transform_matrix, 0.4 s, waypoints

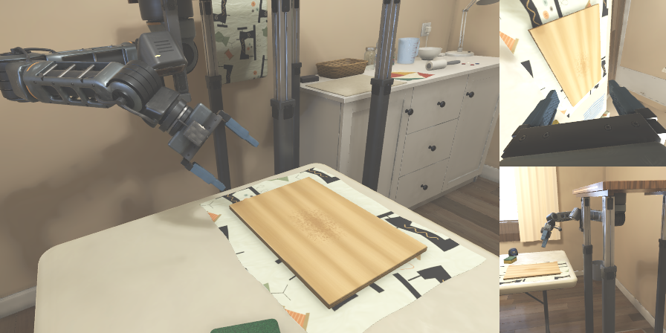R 367 513 966, -63 36 -69, -74 0 67, 94. Camera 602 1026 1231, -41 -80 -44, -87 48 -6
matrix: -0.240 -0.742 -0.626 0.367 -0.934 0.001 0.358 0.513 -0.265 0.671 -0.693 0.966; gripper: 0.094

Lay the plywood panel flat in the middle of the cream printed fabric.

done
